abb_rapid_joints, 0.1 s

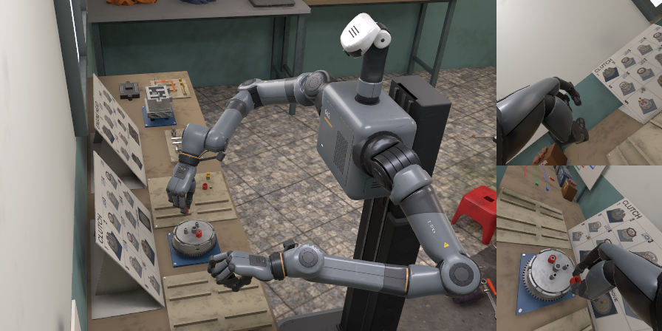R joints 41 59 -51 118 61 -55 13, 548 -92 115, -1 1 -100, 65 76 0, 4, tips 16 31 124, 25 59 126, 6 44 64, -13 42 57. L joints -24 56 -3 129 -5 -19 57, 529 307 198, 64 -12 -76, -74 14 -66, 13, tips 17 -26 108, 26 -67 110, 6 -44 75, -13 -40 67. Torso joints 708. Base. Camera 731 1221 1154, -23 -80 -55, -97 25 4
T_ROB_R: MoveAbsJ [40.6,58.6,-50.9,117.5,60.6,-55.1,12.9], vmax, fine, tool0;
T_ROB_R: g_MoveTo 4.0;
T_ROB_R: Set_thumb [16.0,31.0,123.7];
T_ROB_R: Set_index [24.5,58.9,125.6];
T_ROB_R: Set_middle [5.6,44.1,64.0];
T_ROB_R: Set_ring [-13.5,41.8,56.9];
T_ROB_L: MoveAbsJ [-23.9,56.4,-3.0,129.2,-5.3,-19.0,56.7], vmax, fine, tool0;
T_ROB_L: g_MoveTo 13.2;
T_ROB_L: Set_thumb [17.2,-25.7,108.0];
T_ROB_L: Set_index [25.8,-67.0,109.5];
T_ROB_L: Set_middle [5.6,-43.8,75.0];
T_ROB_L: Set_ring [-13.1,-40.1,66.7];
Set_torso [708.2];
Set_base [0.0,0.0,0.0];

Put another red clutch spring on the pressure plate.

T_ROB_R: MoveAbsJ [43.2,53.5,-53.1,114.4,59.2,-55.8,12.1], vmax, fine, tool0;
T_ROB_R: g_MoveTo 0.0;
T_ROB_R: Set_thumb [18.1,40.3,121.6];
T_ROB_R: Set_index [23.6,49.7,122.4];
T_ROB_R: Set_middle [5.6,44.1,63.9];
T_ROB_R: Set_ring [-13.3,41.5,57.6];
T_ROB_L: Set_thumb [17.2,-25.8,108.0];
T_ROB_L: Set_index [26.0,-67.1,109.5];
T_ROB_L: Set_middle [5.6,-43.8,75.1];
T_ROB_L: Set_ring [-13.3,-40.1,65.9];
